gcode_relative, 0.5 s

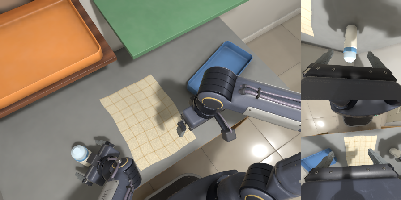R 311 -127 275, 0 0 -100, 0 100 0, 110. L 420 209 143, 59 38 -71, -54 84 0, 110. Base. Camera 195 101 916, 36 -21 -91, -52 -85 -1

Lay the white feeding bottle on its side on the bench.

T1 G91 G1 X-0.6 Y0.2 Z0.2
T2 G91 G1 X21.2 Y12.5 Z-19.6 A0.0 B-0.5 C0.0 S92.0
